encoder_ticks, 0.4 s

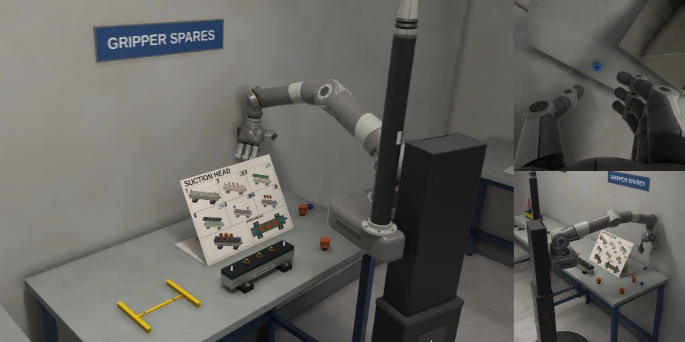R joints 9 69 37 46 -56 86 -143, 807 76 1024, 0 7 -100, -69 72 5, 54, tips 0 -40 176, 30 38 179, 0 37 178, -30 37 178. Torso joints 888. Base. Camera -958 1033 1799, 81 -46 -37, -48 -88 3
2152,2835,2464,2566,1408,3024,424,54,0,-40,176,30,38,179,0,37,178,-30,37,178,888,0,0,2048

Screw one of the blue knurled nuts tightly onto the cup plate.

2152,2904,2462,2569,1411,2936,463,54,0,-40,176,30,38,179,0,37,178,-30,37,179,888,0,0,2048
